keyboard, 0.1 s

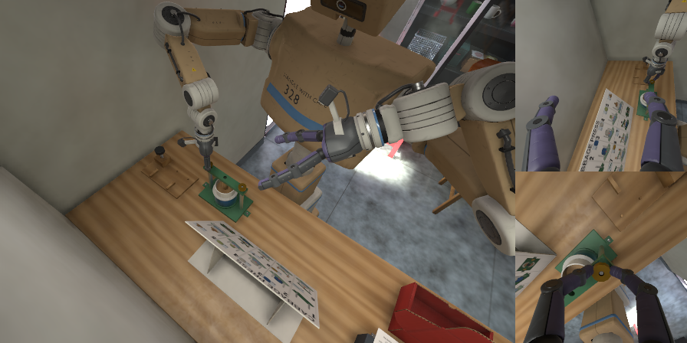R -118 723 550, -1 100 0, -16 0 99, 21, tips 0 -19 145, 0 19 146. L 63 343 281, -81 58 6, 26 26 93, 126, tips 0 75 146, 0 -74 147. Base. Camera 902, 7 81 59, 100 -9 0

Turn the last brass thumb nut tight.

R> e11 x15
